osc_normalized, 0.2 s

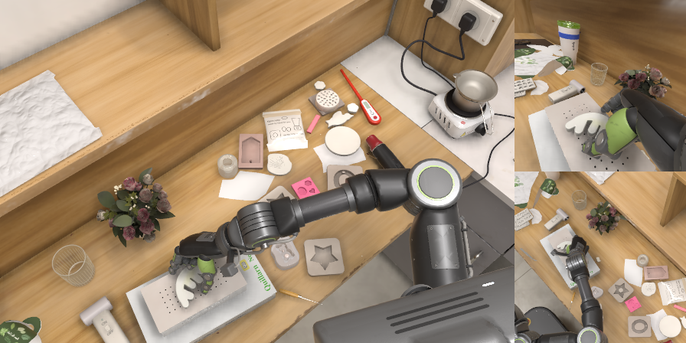R 456 83 876, -22 45 -86, 93 36 -4, 41, tips 16 12 113, 17 88 112, 6 50 71, -12 46 64, -26 44 58. Camera 117 170 1777, 42 -33 -84, -63 -78 -1

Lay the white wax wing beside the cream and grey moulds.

[0.000, 0.000, 0.000, 0.000, 0.000, 0.000, 0.00, 0.000, 0.000, 0.000, 0.000, 0.000, 0.000, 0.000, 0.000, 0.000, 0.000, 0.000, 0.000, 0.000, 0.000, 0.000]
